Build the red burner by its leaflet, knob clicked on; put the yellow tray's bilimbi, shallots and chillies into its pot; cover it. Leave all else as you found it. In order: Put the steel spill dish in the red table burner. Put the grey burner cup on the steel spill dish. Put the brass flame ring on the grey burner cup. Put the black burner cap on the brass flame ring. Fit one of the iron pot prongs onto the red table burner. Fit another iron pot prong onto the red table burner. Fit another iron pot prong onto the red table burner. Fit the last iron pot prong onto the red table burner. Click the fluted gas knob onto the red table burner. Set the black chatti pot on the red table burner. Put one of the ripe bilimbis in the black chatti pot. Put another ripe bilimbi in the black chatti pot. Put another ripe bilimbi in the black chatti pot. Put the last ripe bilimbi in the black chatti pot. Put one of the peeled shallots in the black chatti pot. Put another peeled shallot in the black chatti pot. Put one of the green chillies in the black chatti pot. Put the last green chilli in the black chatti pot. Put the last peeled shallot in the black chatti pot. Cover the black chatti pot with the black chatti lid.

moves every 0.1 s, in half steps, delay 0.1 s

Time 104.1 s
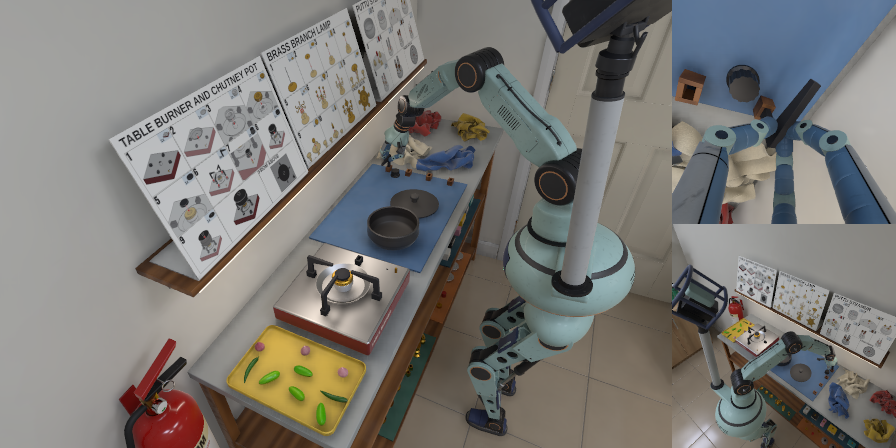C538 R533721630469592523417462541004t500484647i506504646m494504646e591613556

Ri477486480
Rm524486480
hold
R500496500
R500482500
R500466498
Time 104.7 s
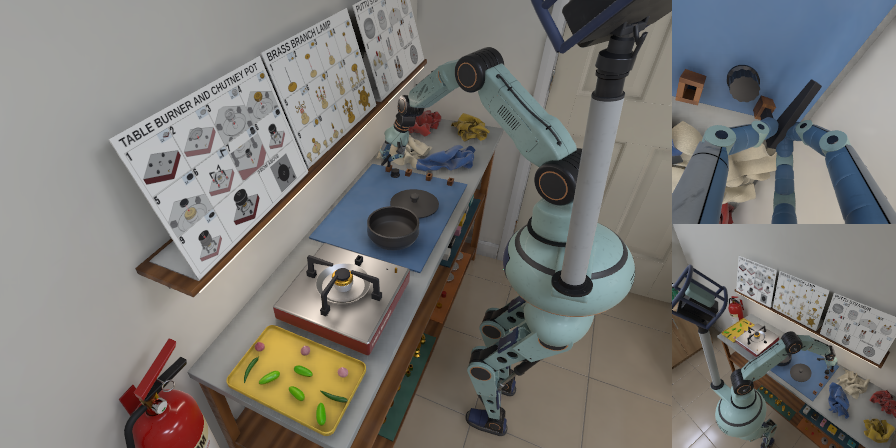C538 R533720630469592523417462542003t500485646i505504646m495504646e591613556

R501454496
R498448489500500502500
R491456455m523486481
R482470421498500498500
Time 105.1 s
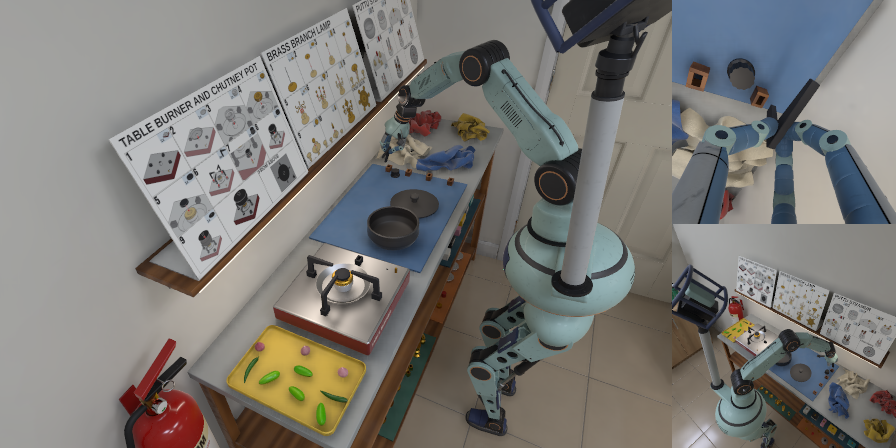C538 R533710628468592523418461542002t500485646i505503645m495503645e593607553

R477476401497500495500
R476478399
R477480401496498499500
R477482401496498499500
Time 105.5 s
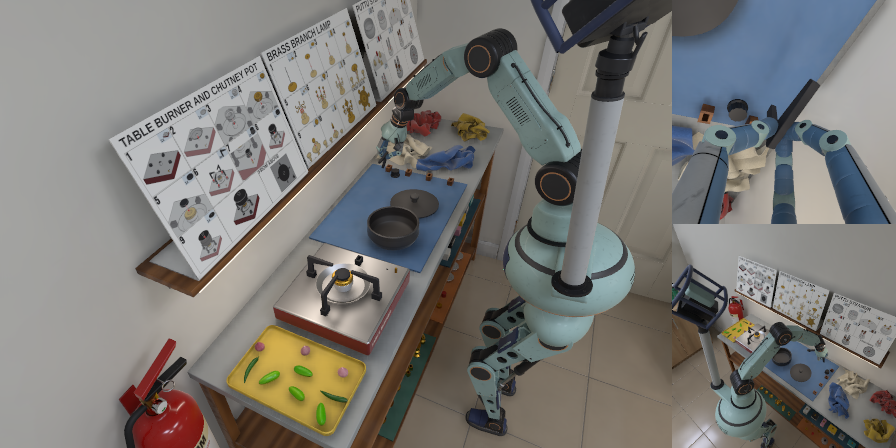C538 R528705607470593522417463542002t500485646i505503645m495503645e592597541

R477482401496500497500
R478480399496500497500
R478480399
R478480399496498499500
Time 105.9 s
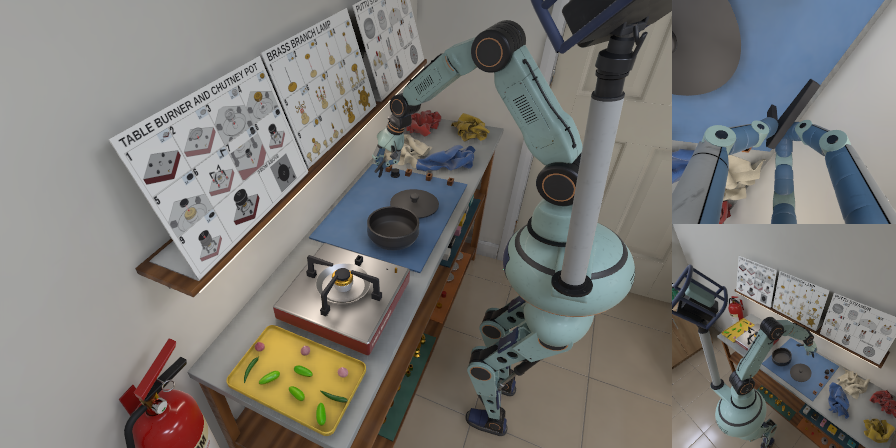C538 R524701585471594520416465542002t500485646i505503645m495503645e593589529

R477482401
R476486399496500497500
R476490397496500497500
R476494397
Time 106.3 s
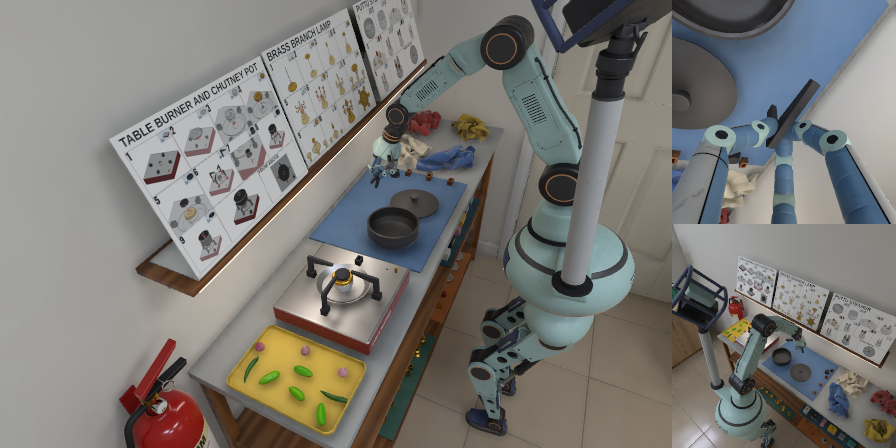C538 R520698565472594519416466543002t500485646i505503645m495503645e594584518

R477494401496500499500
R478496399
R476496397496498497500
R478496399496498497500
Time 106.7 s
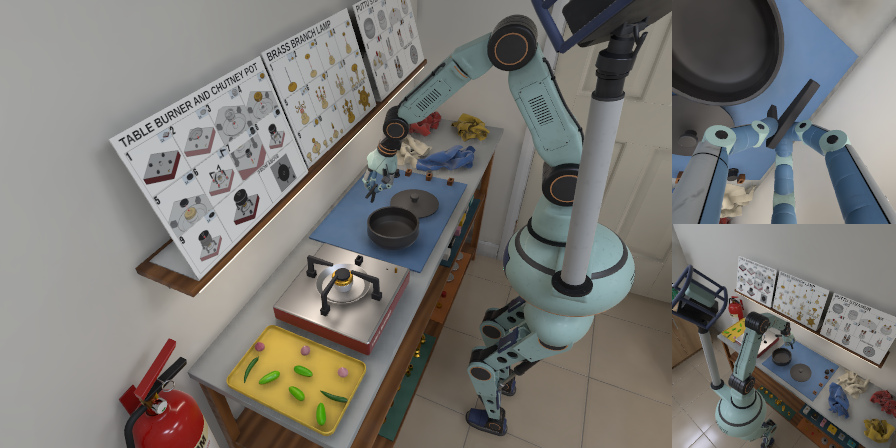C538 R514697540473595517416468543002t500485646i505503645m495503645e594581510

R476494397496500499500
R476496397496500499500
R478496399496498499500
R478496398
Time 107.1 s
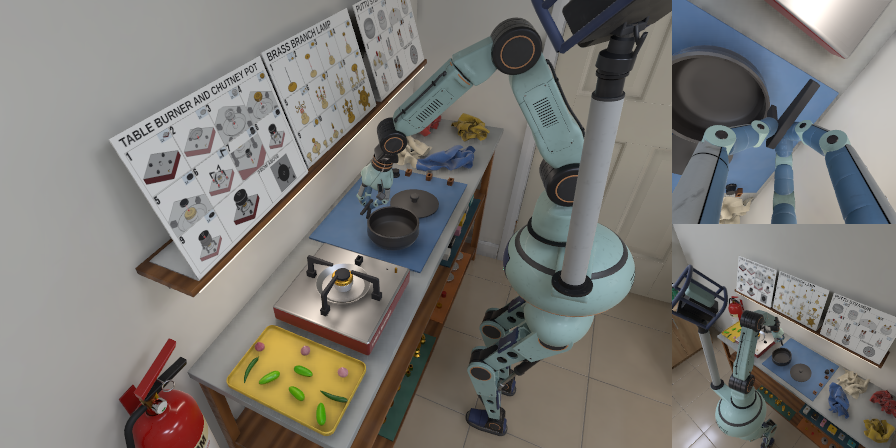C538 R509696518474595515415470543002t500485646i505503645m495503645e593581502

R476496397496500499500
R478498399496500497500
R476502399496498497500
R477504403
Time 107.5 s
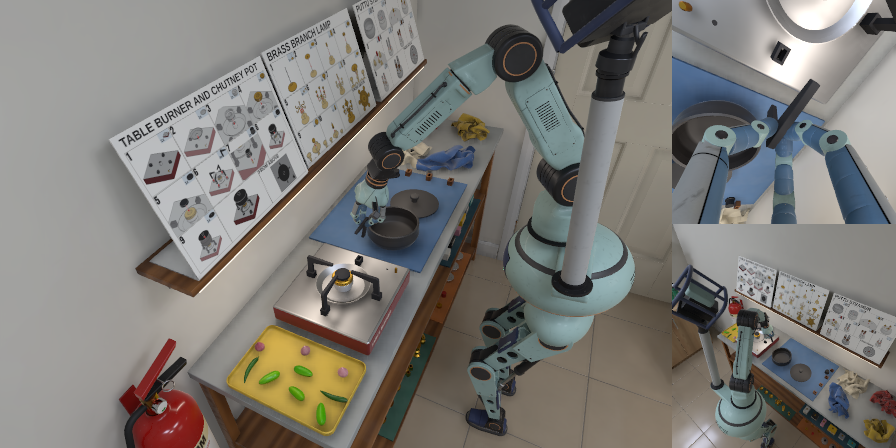C538 R505695495475596514414472543002t500485646i505503645m495503645e589582495

R483514425
R490522451498500500500
R497516477
R499506494
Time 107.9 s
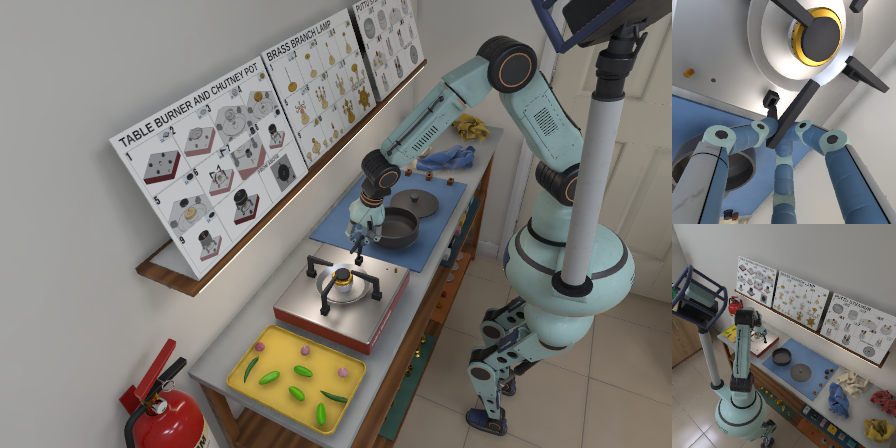C538 R501699481476596513414473544002t500485646i505503645m495503645e584585489

R502500502498500502500
hold
R500500500
hold
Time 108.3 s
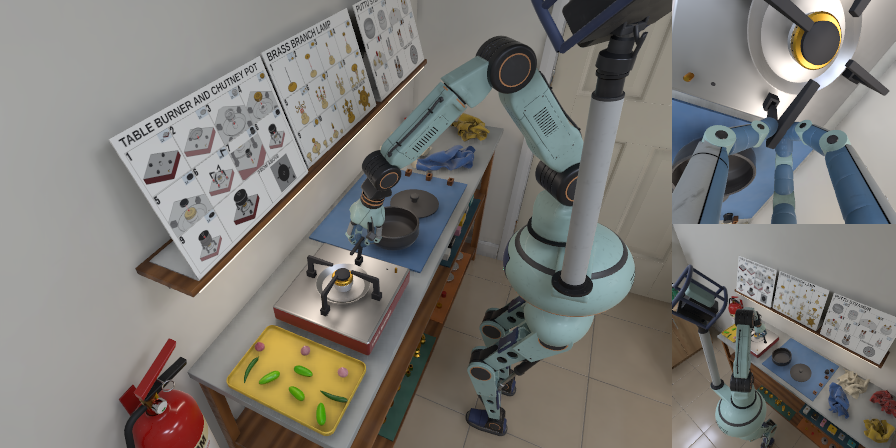C538 R501699481475596512414473544002t500485646i505503645m495503645e584585488

hold
R498504500
R496508499502500500500
R498510500
R500508498
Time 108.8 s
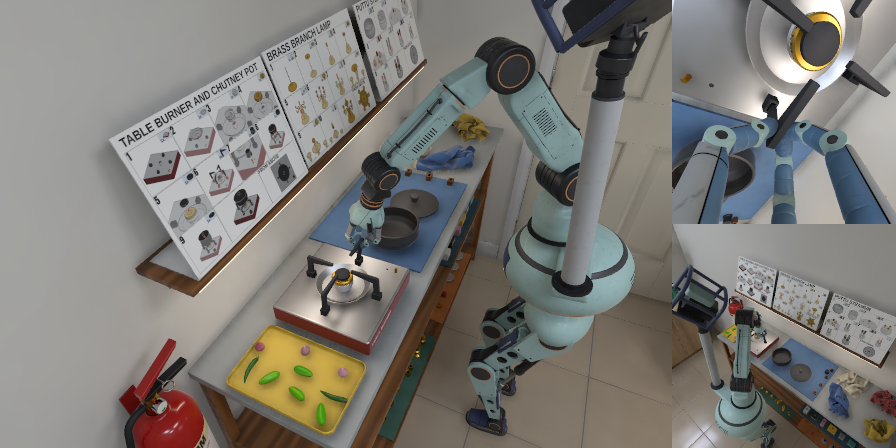C538 R501700480475596512414472544002t500485646i505503645m495503645e583586488

R502504498
R504500499500500498500
R497502504496500491500
R488504508491500484500
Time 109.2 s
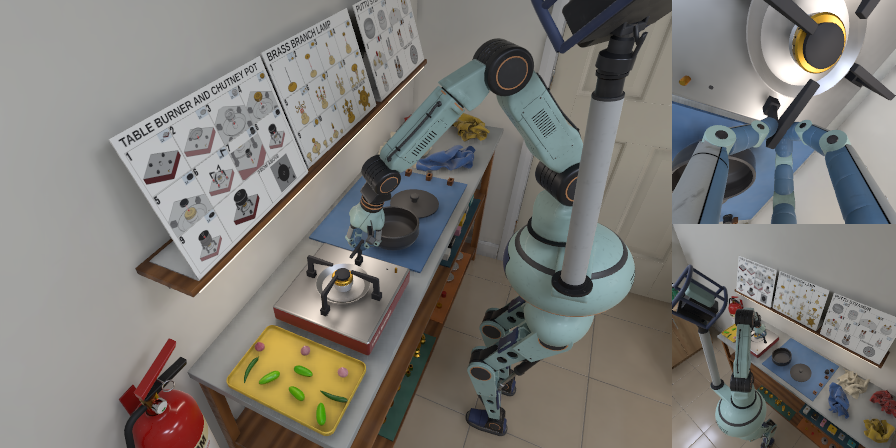C538 R501701480476596513414473544002t500485646i505503645m495503645e582587488

R482506509490500480500
R482508509489500482500
R491506506494500489500
hold
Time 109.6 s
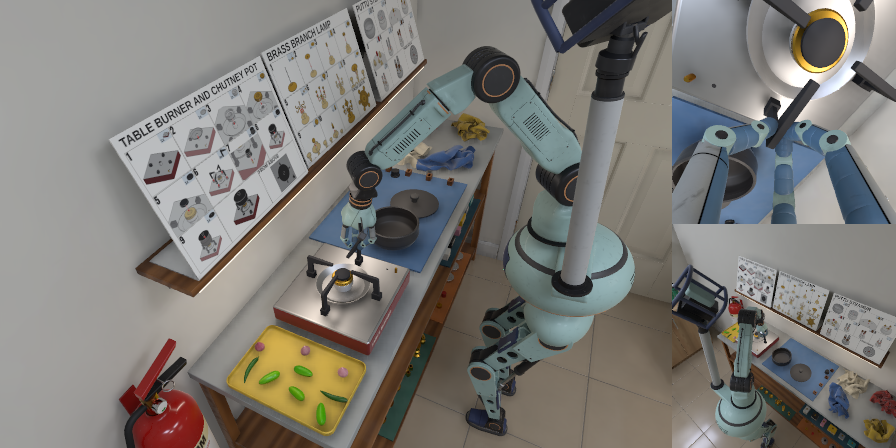C538 R499703482489599506412487545002t500485646i505503645m495503645e576591490

hold
hold
R498512500
R498522500t500517492i482490487m518490487
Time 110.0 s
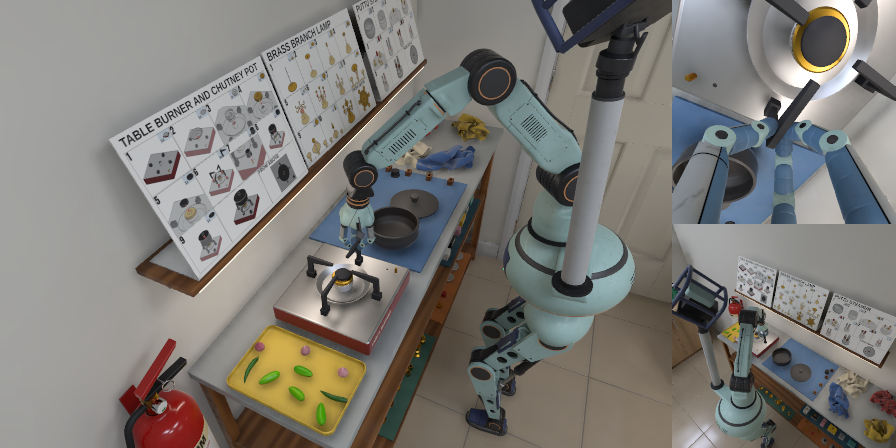C538 R498703482490599505411489545002t500485646i505503645m495503645e575592490

R500516500t500506497i494496496m507496496
Rt500499500i501500500m499500500
Rt500497500i502501500m497501500
Rt500496500i504502500m496502500
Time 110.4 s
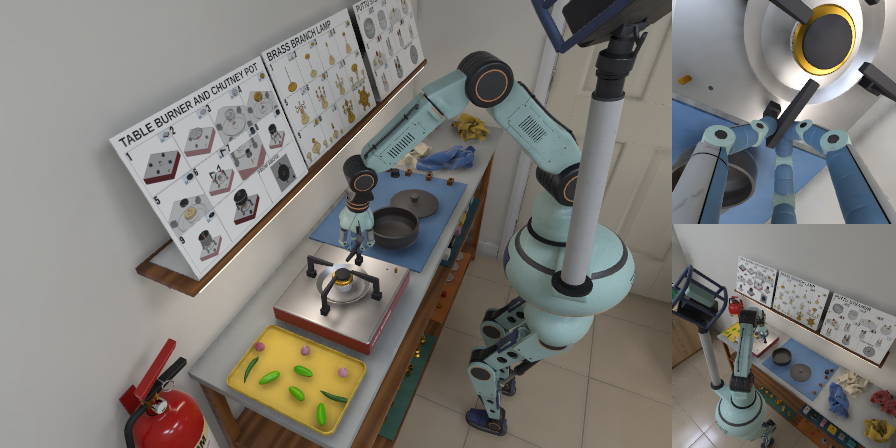C538 R498706482490599505411489545005t500483647i506504646m494503646e574593490

R500502500t500491499i511506500m489506500
Ri511506501m490506501
Rt500498500m491505501
Rt500503501
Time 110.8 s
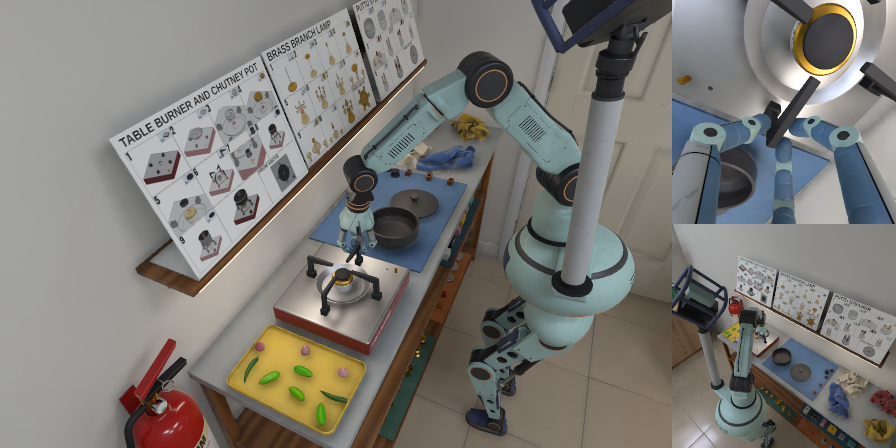C538 R498706482490599505411489545023t500475646i514508646m486508646e574593490

hold
Rt500502500i501501500m499501500
hold
hold
R500472502
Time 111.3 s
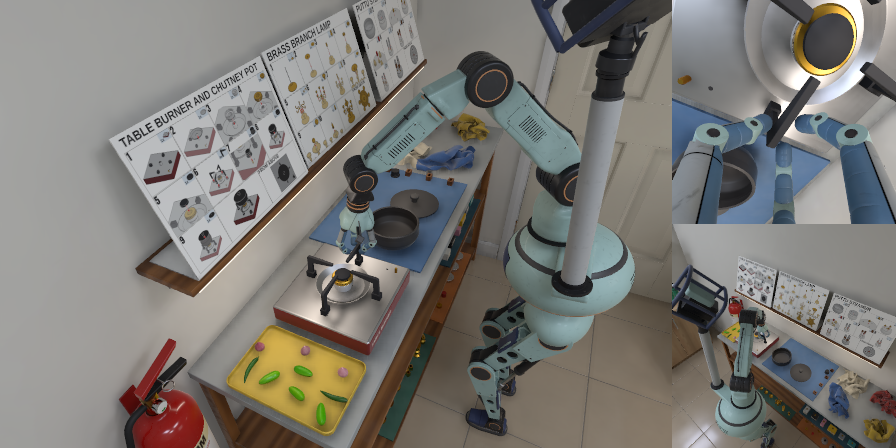C538 R498706482490599505411489545028t500478647i519511646m481511647e574593490

R502448509500496500500t500499500i501501500m499501500
R512448539500486500500
R522466572502476498500t500499500i502501500m499501500
R528490592504470499500t500499500
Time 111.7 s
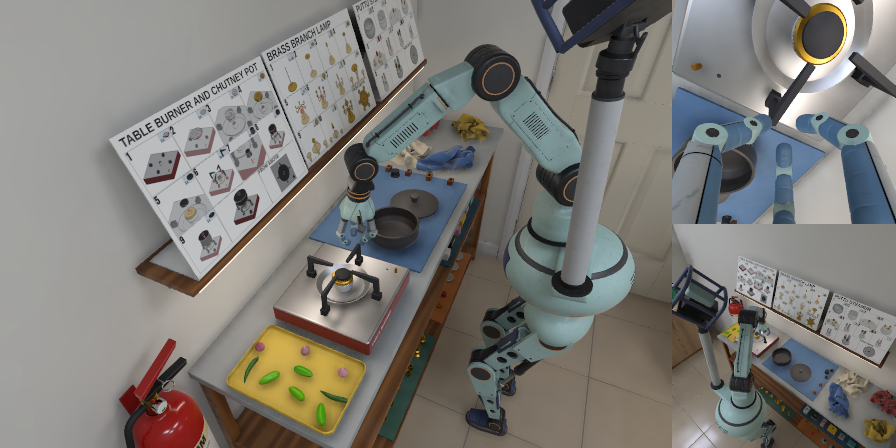C538 R499699483490599505410489542029t500477647i519511646m481511647e579589492

R532506603504466499500t500499500m499501500
R534516603504466499500t500499500
R534520605506466499500t500498500i501501500m498501500
R532522604506466499500
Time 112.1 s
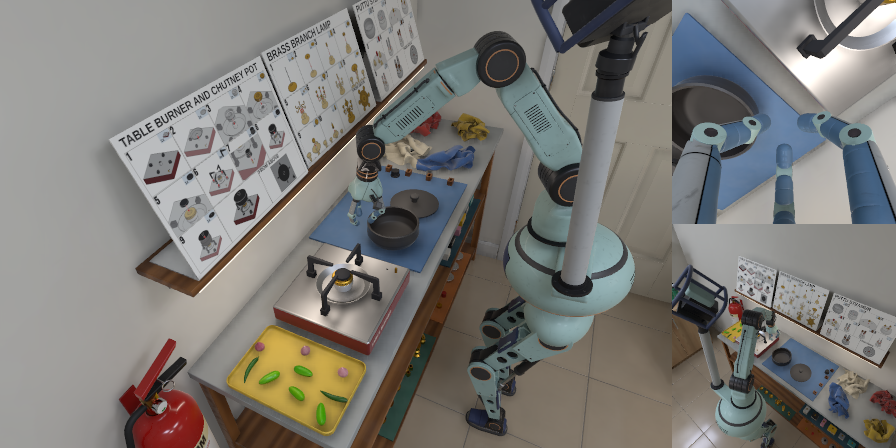C538 R505697504489599505403488520032t500476647i521512646m480512647e584586500

R534522605506464499500i502501500
R534520603506466499500i501500500
R532520601506466499500t500499500i501500500m499500500
R532522603507466497500
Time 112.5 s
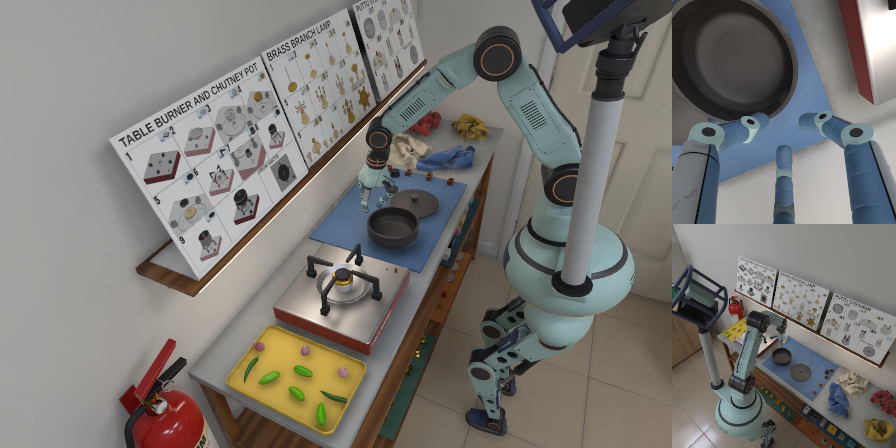C538 R513703530488599506401488490035t500474647i522513646m478513647e586586509

R532522604507466497500t500498500i501501500m499501500
R532520603506466499500t500499500m499501500
R532520601506466499500t500499500i502501500m498501500
R532522603506466499500t500499500
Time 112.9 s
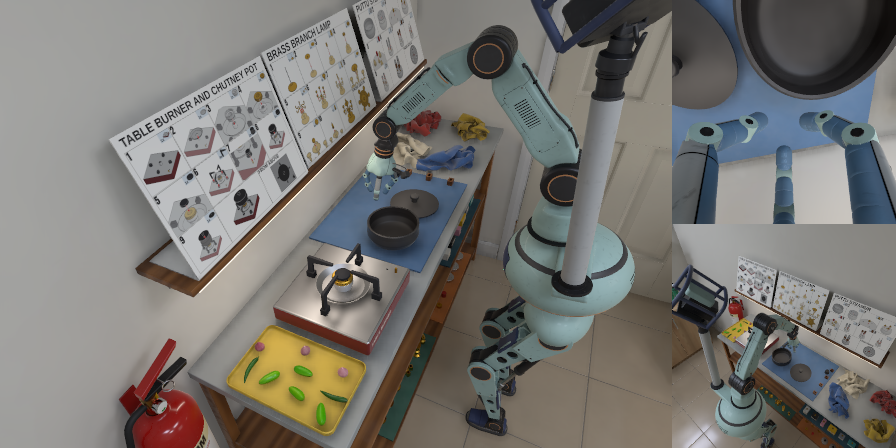C538 R520707553487599506407490465038t500473647i523513647m477514647e586589519

R532522603506466499500
R534522603507466497500t500499500
R532520603507466497500t500499500i501501500m499501500
R532522604506464499500t500499500
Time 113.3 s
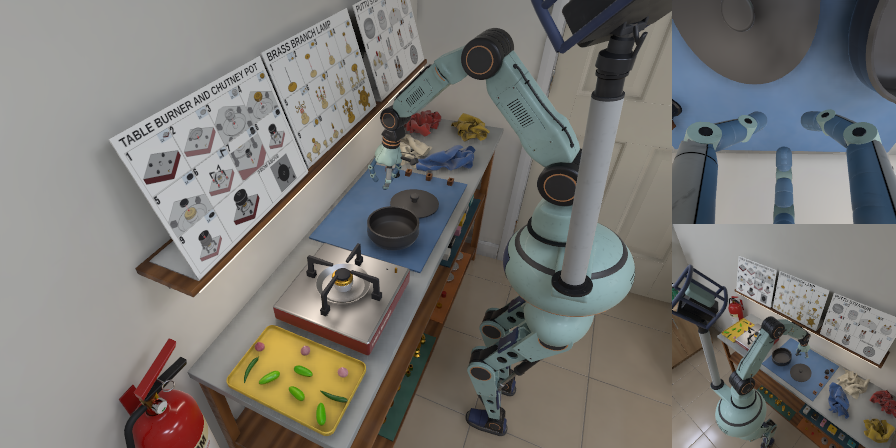C538 R527712576486599506419493442041t500472647i524514647m476514647e587594530

R532522603508466500500t500498500i501501500m499501500
R534522605508466500500
R534522603508466500500i501501500m499500500
R534522603508466500500
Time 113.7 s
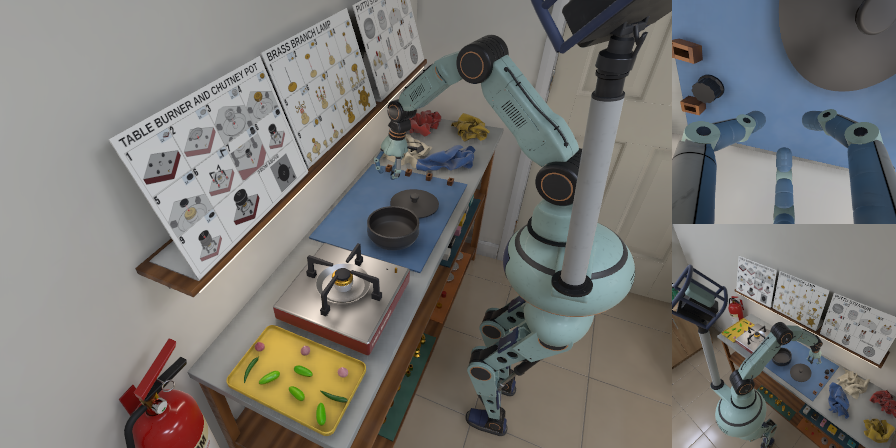C538 R534717599485599507437496422043t500470647i525515647m475515647e588602543

R533522599508466500500m499500500
R526528583506472499500
R517530557505482497500
R509518528502490498500
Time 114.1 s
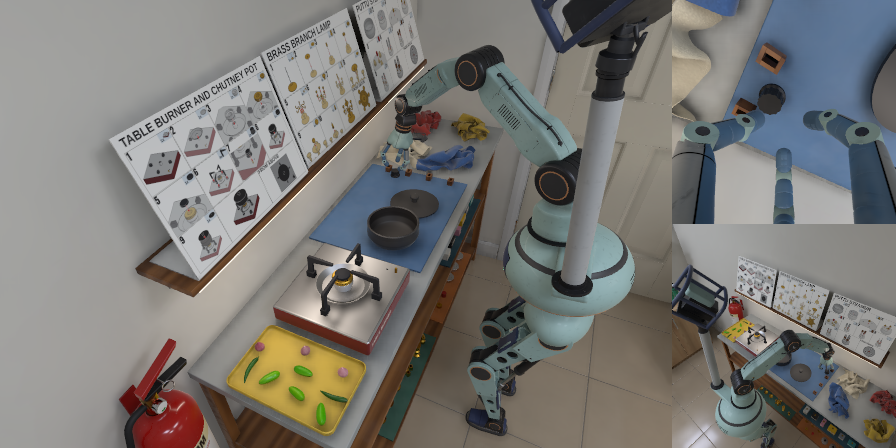C538 R540721618484598508456500410045t500470647i526516647m474515647e590612555

R502504509
R500500500502500500500
hold
R498502500
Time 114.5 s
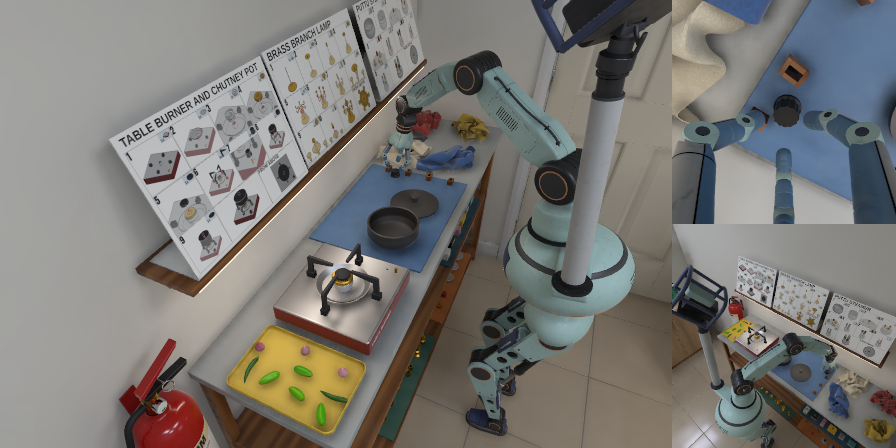C538 R541725624484598508462501407045t500470647i526516647m474515647e591615558

R498516502497500495500
R496532501494500489500
R496534501495500487500
R498526502495500487500t500501500i500499500m501500500
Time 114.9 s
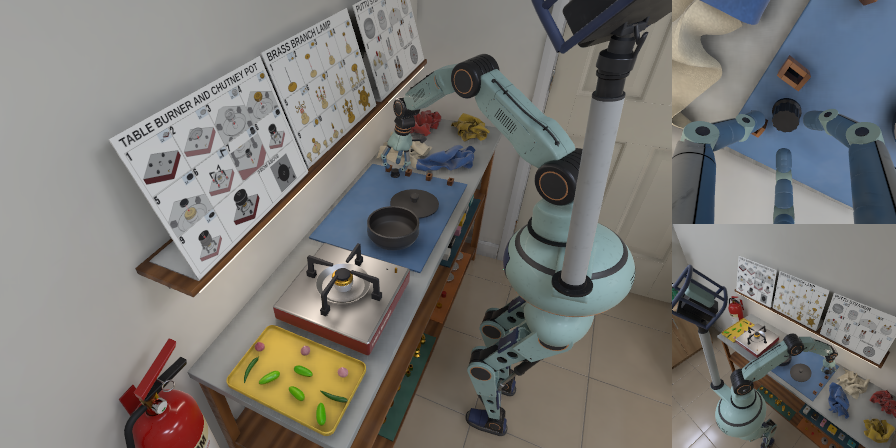C538 R541728624488599506462501407045t500470647i526516647m474515647e589619559

R498520502493500486500
R498518502493500486500
hold
R500504500
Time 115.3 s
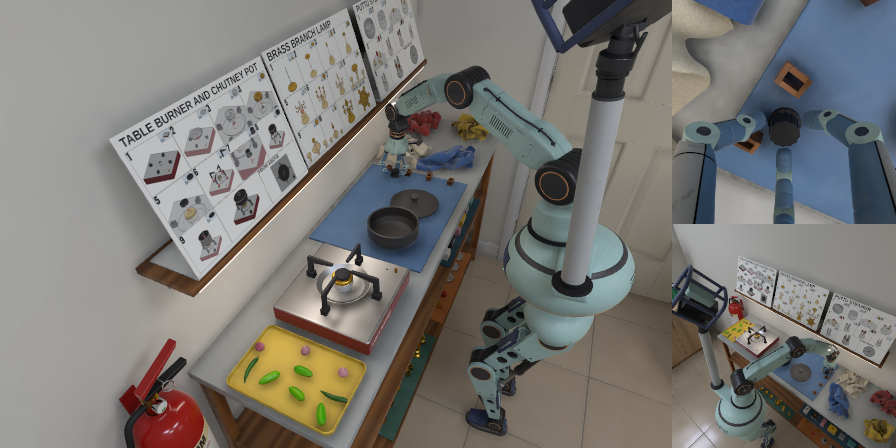C538 R541733624498600501462500407044t500471647i526515647m474515647e585628561

R500500500500500500500
R500500500t500512500i489494500m511494500
R500500500
Rt500513500i489494500m511493500
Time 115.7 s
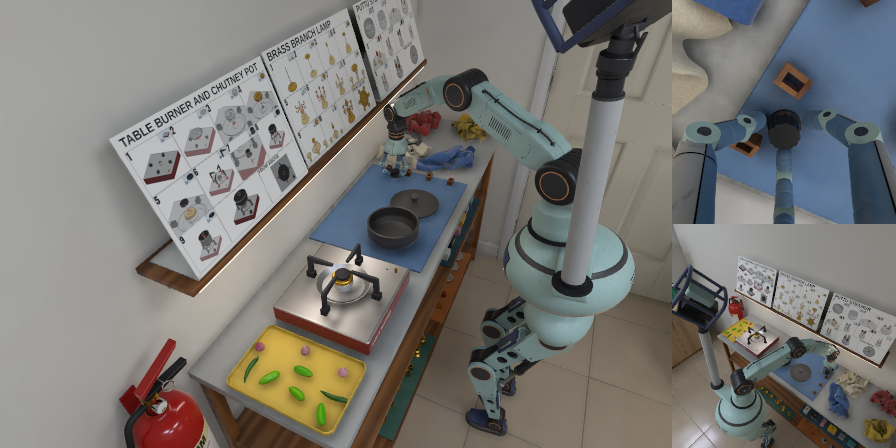C538 R541734624499600500462500407040t500473647i525514647m476514647e585629562

Rt500505497i493496496m507495496
Rt500517490i478487486m522487486
Rt500528482i466480473m534480472
Rt500531481i463479471m537479470
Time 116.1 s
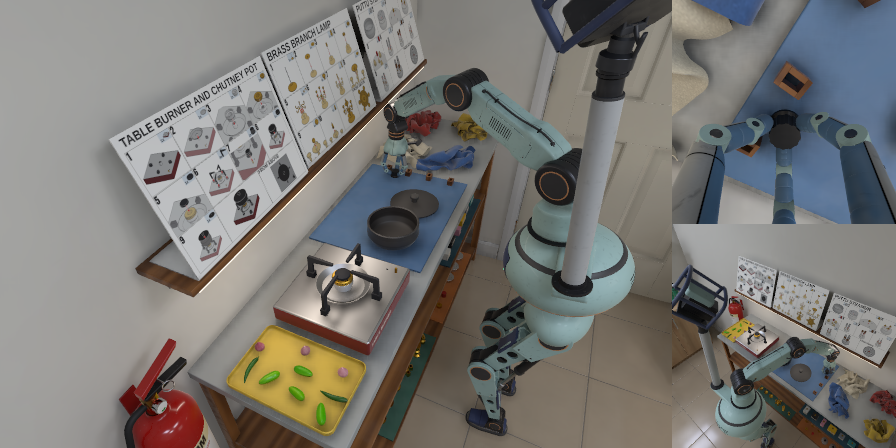C538 R541734624499600501462500407027t500479647i519511647m481511647e585629562

hold
Rt500529482i464480472m535480472
hold
Ri465479472
R500496500502500502500
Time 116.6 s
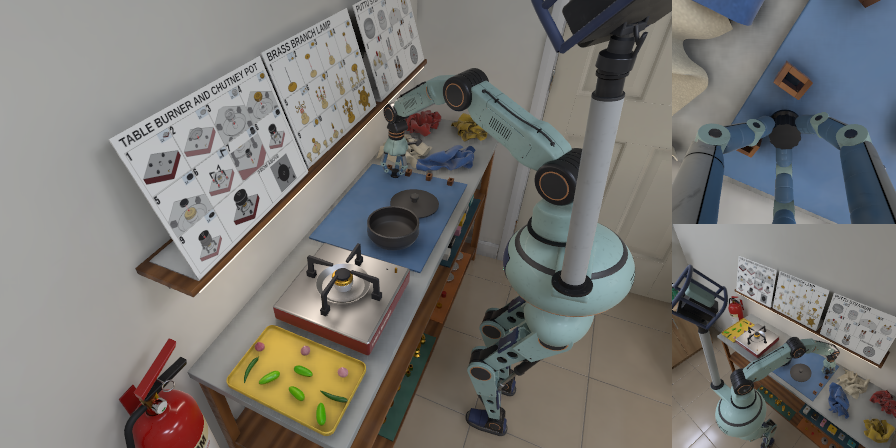C538 R541733624499600501462500407025t500481646i518511646m482510646e585629562

R502488498506500509500
R502480498507500514500
R500474498507500514500
R500470490505498513500
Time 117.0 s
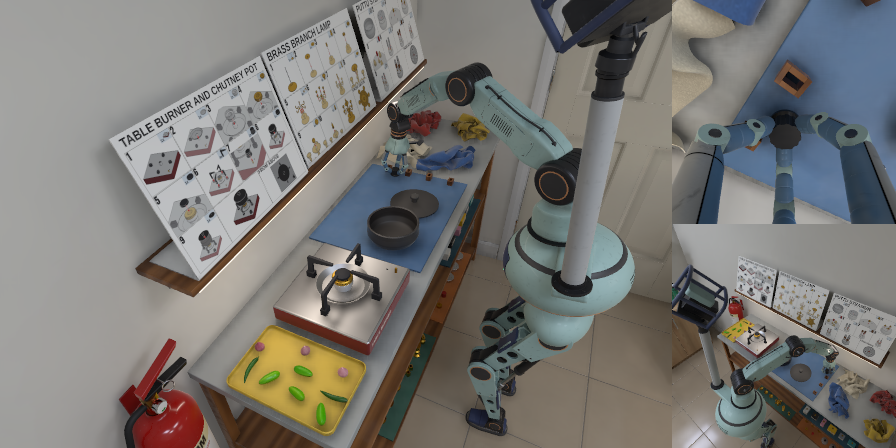C538 R541731624493600504462501407025t500481646i518511646m483510646e587623560

R500466478506498511500
R497468454
R491474425497498495500
R489478406494496489500
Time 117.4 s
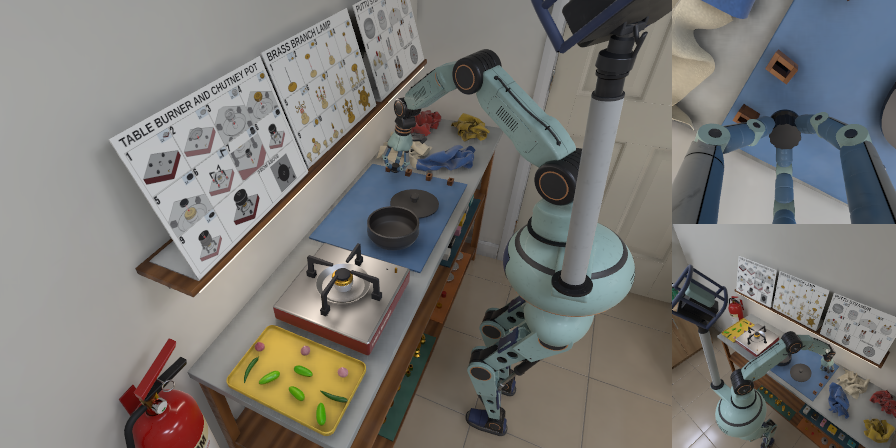C538 R541724618486599508463502407025t500481646i518511646m483510646e590613555

R488478398493496486500
R488478398493498486500
R486480397491498486500
R487478393492496488500
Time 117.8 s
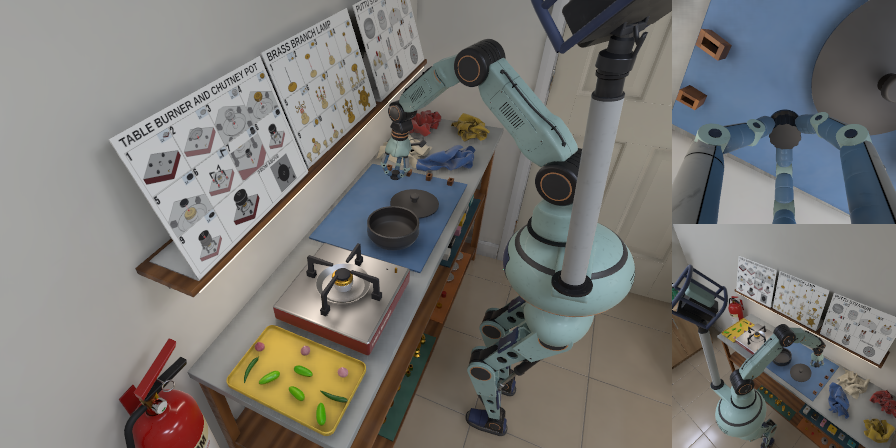C538 R538720597494600504465501406025t500481646i518511646m483510646e587603544

R487478393
R489478396498496498500
R489478396
R489480394498496500500
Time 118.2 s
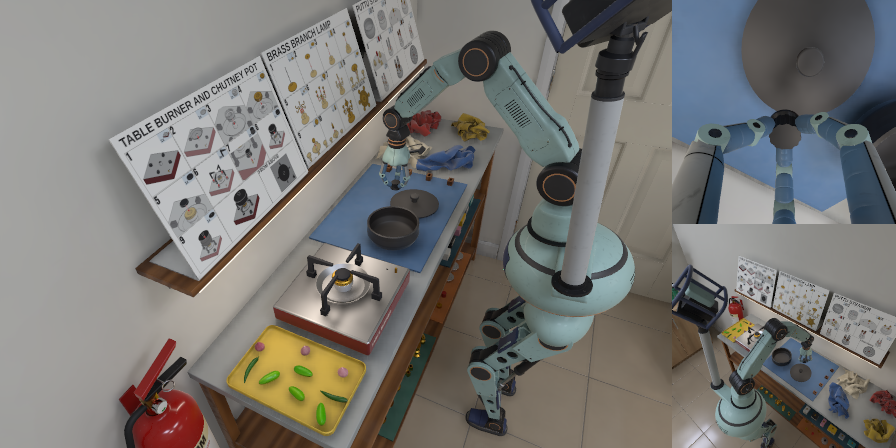C538 R536715573499600501468501405025t500481646i518511646m483510646e587595532

R489482394498496500500
R491484396498496500500
R489488396
R488490391498496500500
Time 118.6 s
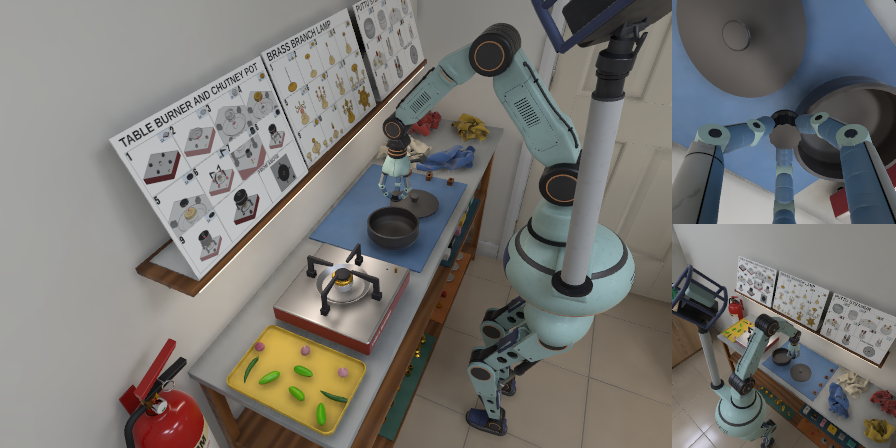C538 R534711553499600501470501405025t500481646i518511646m483510646e589587519

R488492391
R489492394498496500500
R490492392498496500500
R490492392498496500500
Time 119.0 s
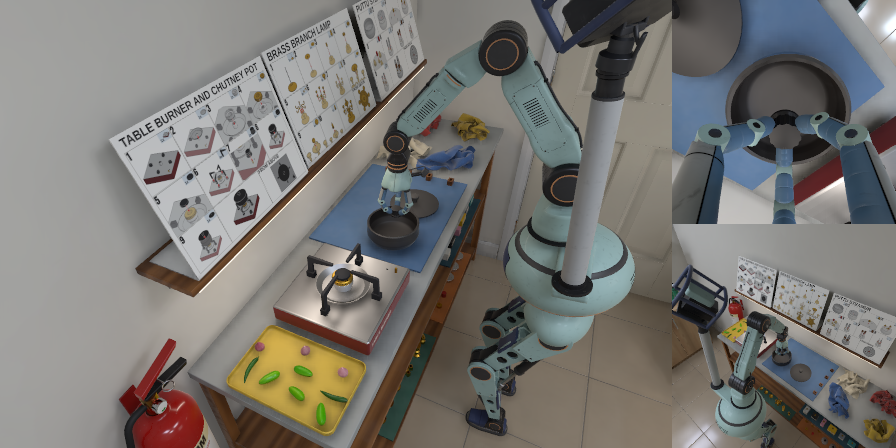C538 R532709526499600501473501404025t500481645i518511646m483510646e590584509

R487492393t500528483i465478471m535480472
R488492391498496500500
R487494393
R489494394498496500500
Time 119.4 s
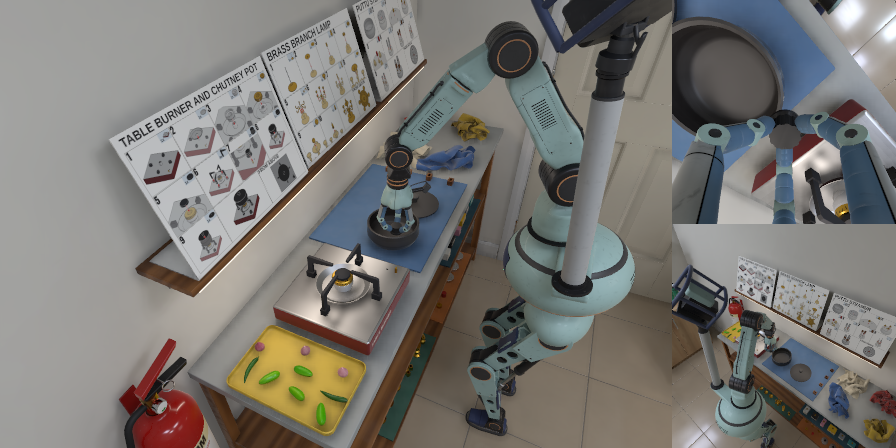C538 R530707502500600501476501403025t500481646i519510646m483510646e590582500

R490492392
R489496404498496502500
R491504425
R494506452
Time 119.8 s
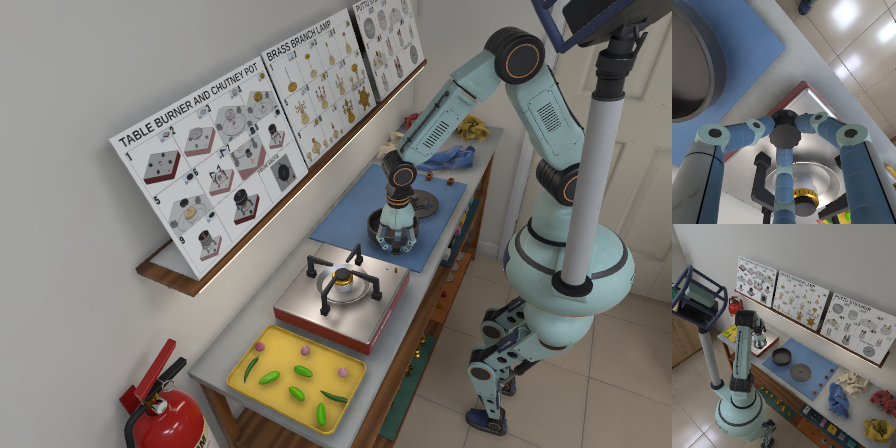C538 R528706480499600501478501402025t500481646i519510646m483511646e589582491

R496504479
hold
hold
R500514500
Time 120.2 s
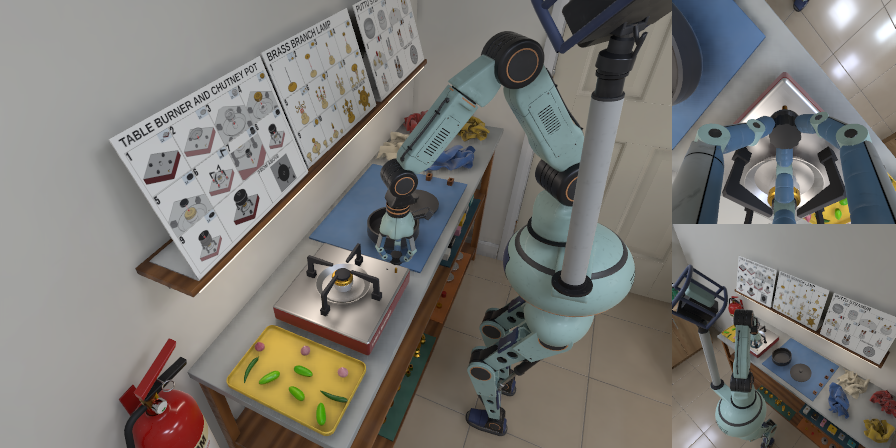C538 R527707473499600500478500402025t500481646i519510646m483511646e587583489

R500528500
R500532502
R500528502498500500500
R500520500
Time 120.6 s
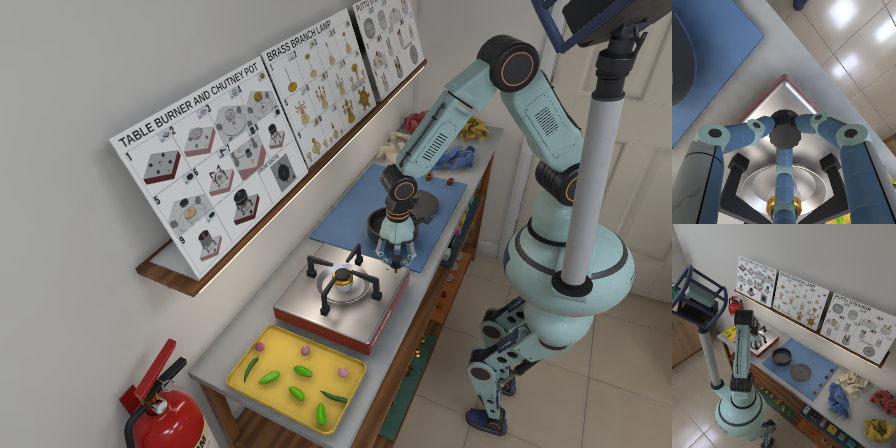C538 R527712473499600500478500402025t500481646i519510646m483511646e584585488

R500516500
R500514500
R500514500
R502510500
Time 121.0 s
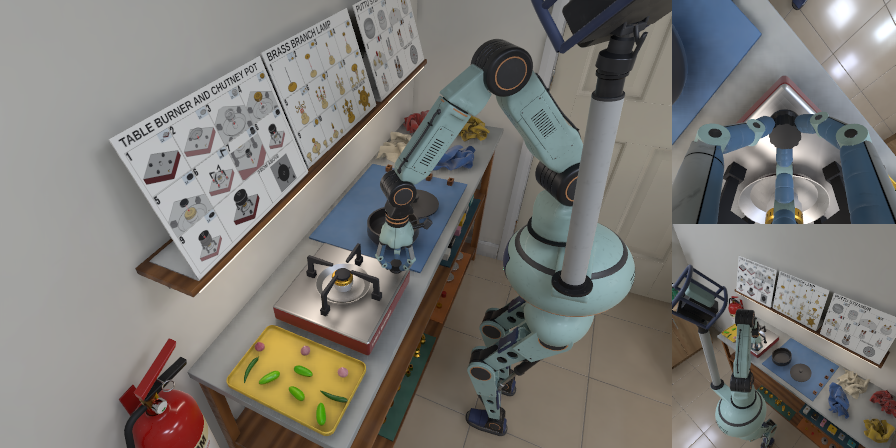C538 R527716473500600499478499402025t500481646i519510646m483511646e582587488

hold
R500500500
hold
Ri464479470
R500506500
R500514500
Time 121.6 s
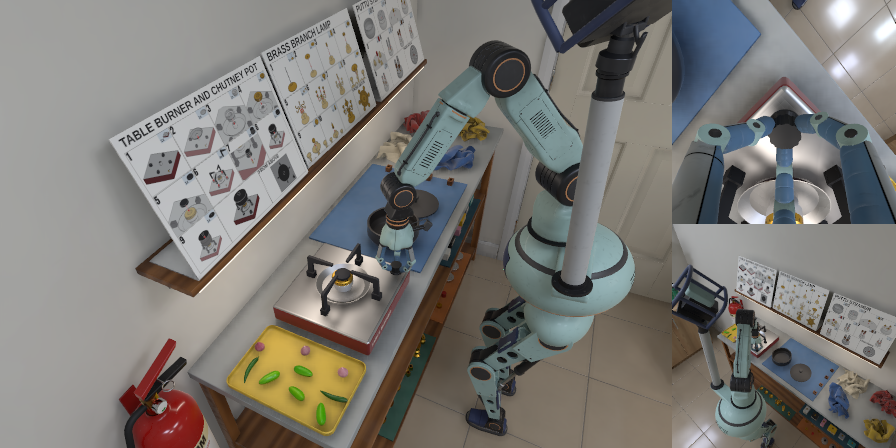C538 R527717473499600499478499402025t500481646i519510646m483511646e581588488

R500514500
R500514500
R500516500
R500512500i465480472
